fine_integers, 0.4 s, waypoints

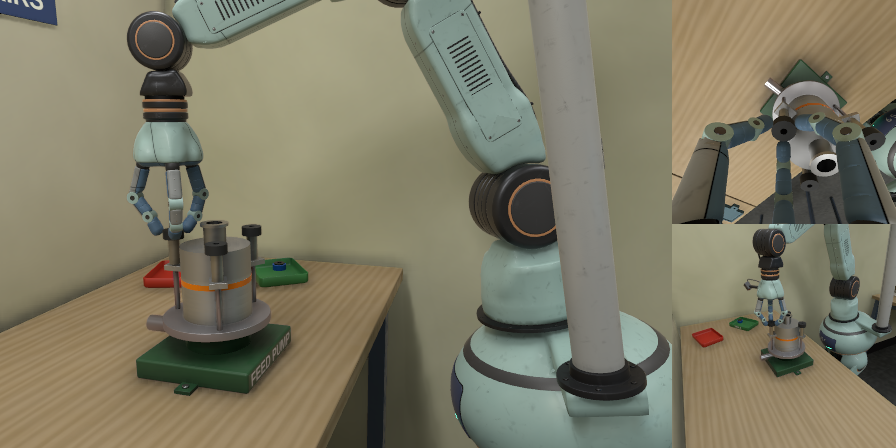R 444 150 199, 0 0 -100, -99 -16 0, 30, tips 0 -23 146, 21 11 146, -20 11 146. Base. Camera 26 799 356, 25 -95 -20, -97 -26 0
44388,15031,19936,23858,-20394,58,3042,0,-2307,14621,2061,1137,14588,-2024,1098,14625,0,0,0

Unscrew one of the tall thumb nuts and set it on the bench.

44384,15026,20587,13967,-28108,46,3780,0,-2739,14662,2335,1307,14602,-2274,1257,14640,-16,11,-1
